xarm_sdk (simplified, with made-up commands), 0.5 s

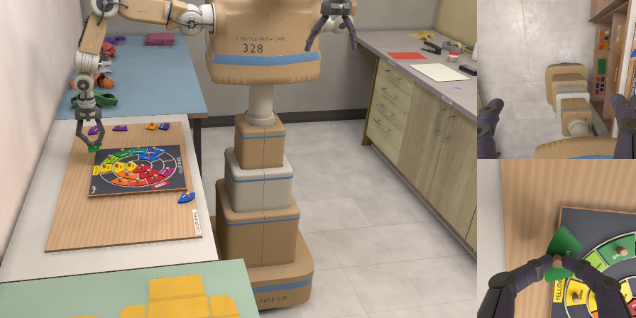R 108 -663 88, 0 -1 -100, -5 100 -1, 7, tips 0 -12 146, 0 12 146. L 395 109 508, 0 0 -100, 0 -100 0, 126, tips 0 75 146, 0 -74 147. Base. Camera 1718 -435 897, -85 17 -49, 18 98 3
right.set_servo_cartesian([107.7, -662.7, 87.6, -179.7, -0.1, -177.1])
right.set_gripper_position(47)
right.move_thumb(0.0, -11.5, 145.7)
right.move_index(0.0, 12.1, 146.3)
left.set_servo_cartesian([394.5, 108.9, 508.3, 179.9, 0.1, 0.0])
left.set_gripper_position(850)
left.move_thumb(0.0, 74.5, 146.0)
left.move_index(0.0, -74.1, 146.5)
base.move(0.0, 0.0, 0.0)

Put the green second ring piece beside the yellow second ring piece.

right.set_servo_cartesian([134.5, -556.0, 84.4, -179.9, -0.2, -219.1])
right.set_gripper_position(0)
right.move_thumb(0.0, 3.1, 139.3)
right.move_index(0.0, -9.4, 135.9)
left.set_servo_cartesian([394.6, 109.0, 508.4, 179.9, 0.2, 0.0])
base.move(-0.2, 0.0, 0.0)
